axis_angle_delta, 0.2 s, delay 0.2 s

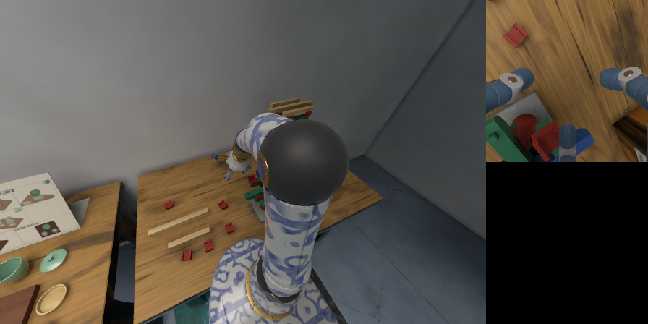R 479 -46 265, 41 4 -91, 55 -81 21, 69, tips 0 -43 147, 36 21 147, -37 22 147. Base. Head -24 45. Camera 14 117 803, 65 -29 -70, -41 -91 0

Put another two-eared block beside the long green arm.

position: 4.2 11.0 -4.0; rotation: -0.14 0.51 0.85 13.6; gripper: 7.0; thumb: 0.0 0.0 0.0; index: 0.1 0.0 0.0; middle: -0.1 0.0 0.0
